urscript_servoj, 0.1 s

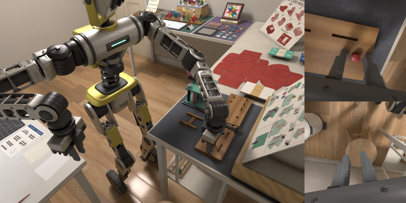R joints 70 92 -69 130 -89 90 8, 301 -358 194, 0 0 -100, -50 87 0, 20. L joints 66 6 -73 48 -117 84 -133, 554 61 30, 0 0 -100, 12 -99 0, 32. Torso joints 443. Base. Camera 763 -420 715, -57 50 -65, 71 70 -8
servoj([1.2257, 1.6010, -1.2060, 2.2636, -1.5492, 1.5778, 0.1442]) # right
rq_move(209) # right
servoj([1.1455, 0.0961, -1.2797, 0.8360, -2.0495, 1.4603, -2.3222]) # left
rq_move(181) # left
set_torso([0.443])
set_base([0.000, 0.000, 0.0000])

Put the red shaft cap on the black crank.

servoj([1.1468, 0.0921, -1.2759, 0.8233, -2.0429, 1.4620, -2.3320]) # left
rq_move(255) # left
set_base([0.000, 0.000, 0.0001])
